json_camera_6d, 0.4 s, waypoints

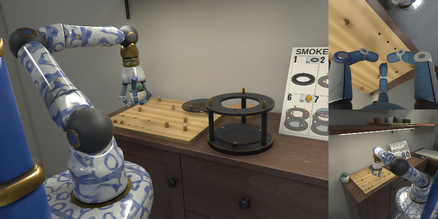R -103 -18 1091, 10 94 33, -93 -3 36, 18, tips 0 -19 131, 14 8 130, -13 8 131. Base. Camera 431, -9 -94 -33
{"arm": {"position": [-0.103, -0.018, 1.091], "rotation": [-0.347, 0.340, -0.874, -0.933, -0.027, 0.359], "gripper": 0.018, "thumb": [0.000, -0.019, 0.131], "index": [0.014, 0.008, 0.130], "middle": [-0.013, 0.008, 0.131]}, "base": [0.000, 0.000, 0.000]}

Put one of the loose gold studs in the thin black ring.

{"arm": {"position": [-0.164, 0.023, 1.139], "rotation": [-0.254, 0.340, -0.905, -0.962, 0.008, 0.273], "gripper": 0.024, "thumb": [0.000, -0.019, 0.133], "index": [0.018, 0.010, 0.133], "middle": [-0.018, 0.010, 0.133]}, "base": [0.000, 0.000, 0.000]}
